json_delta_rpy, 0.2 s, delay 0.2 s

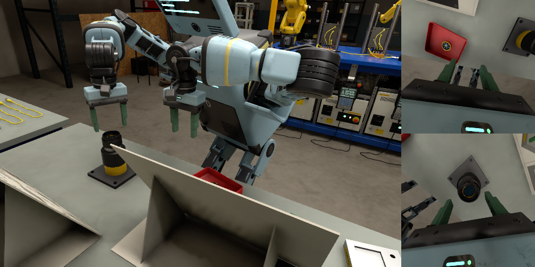R 546 -13 176, 0 1 -100, 98 -19 0, 75. L 415 184 189, -1 0 -100, 25 -97 -1, 55. Base. Camera 861 711 526, -62 -64 -45, -73 69 3

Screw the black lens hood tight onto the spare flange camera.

{"right": {"position": {"x": -22.7, "y": -10.9, "z": 10.1}, "rotation": {"roll": 0.2, "pitch": -0.2, "yaw": 8.8}}}
